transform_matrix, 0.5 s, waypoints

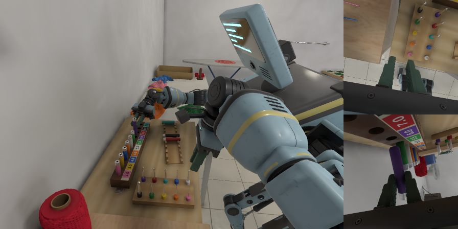R 660 -123 112, 24 91 -34, -97 26 0, 16. L 395 252 225, 26 1 -97, 1 -100 -1, 21. Base. Camera 441 647 567, 5 -89 -45, -100 -8 4
right matrix: -0.089 -0.967 0.240 0.660 -0.324 0.256 0.911 -0.123 -0.942 0.004 -0.336 0.112; gripper: 0.016
left matrix: 0.965 0.009 0.260 0.395 0.007 -1.000 0.009 0.252 0.260 -0.007 -0.965 0.225; gripper: 0.021
base: 0.000 0.000 0.000

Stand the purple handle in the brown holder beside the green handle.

right matrix: -0.090 -0.966 0.240 0.661 -0.325 0.257 0.910 -0.122 -0.941 0.004 -0.338 0.097; gripper: 0.000
left matrix: 0.966 0.009 0.260 0.395 0.007 -1.000 0.009 0.252 0.260 -0.007 -0.966 0.225
